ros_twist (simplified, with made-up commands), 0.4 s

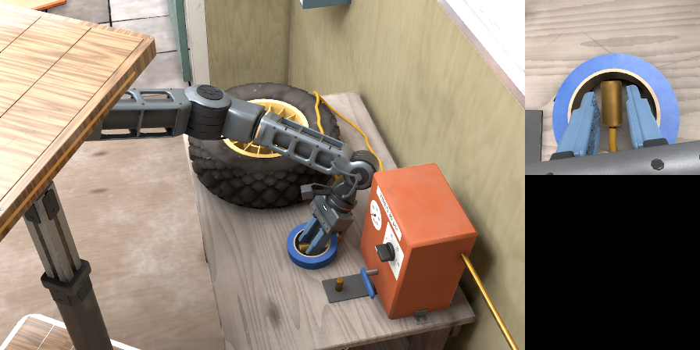R 535 -525 27, -38 36 -86, 75 66 -5, 31. Camera -337 -725 1165, 66 24 -72, 34 -94 0

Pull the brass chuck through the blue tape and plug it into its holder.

twist: {linear: {x: -0.005, y: 0.003, z: -0.020}, angular: {x: 0.00, y: 0.00, z: 0.00}}
gripper: {position: 0.031}
